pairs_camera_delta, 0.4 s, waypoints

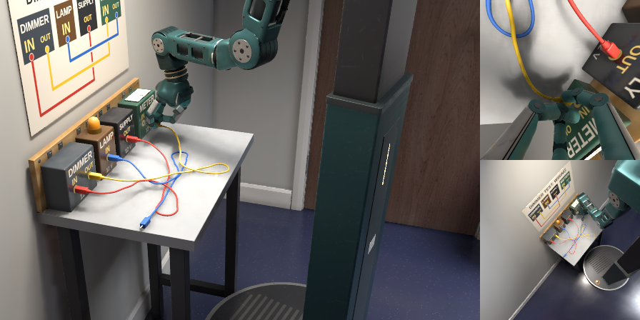R -226 -97 1491, -45 73 52, -85 -52 0, 17, tips 0 22 124, 10 6 148, -13 8 150. Base. Camera 672, 3 -88 -47

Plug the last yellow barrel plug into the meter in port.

position x=-14 y=-2 z=+3 rotation rx=+0.1 ry=+0.0 rz=+0.1 grip=-15 thumb thumb_x=+0 thumb_y=+0 thumb_z=+0 index index_x=-15 index_y=-9 index_z=-9 middle middle_x=+18 middle_y=-11 middle_z=-12 | base forward=+0 left=+0 turn_left=+0.0
